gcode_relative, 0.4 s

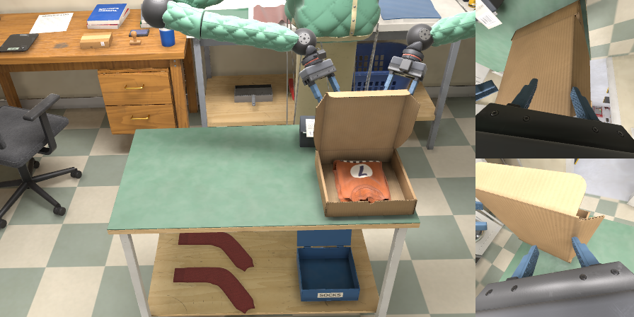R 637 -98 278, 58 40 -71, 58 -82 1, 66. L 636 119 280, 58 -40 -71, 57 82 0, 66. Base. Camera 2058 -354 1165, -78 -3 -62, -1 100 -4

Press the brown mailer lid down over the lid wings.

T1 G91 G1 X1.5 Y-20.0 Z2.8 A0.7 B0.6 C2.0 S93.2
T2 G91 G1 X1.3 Y20.4 Z2.8 A-0.3 B0.5 C-2.0 S96.0
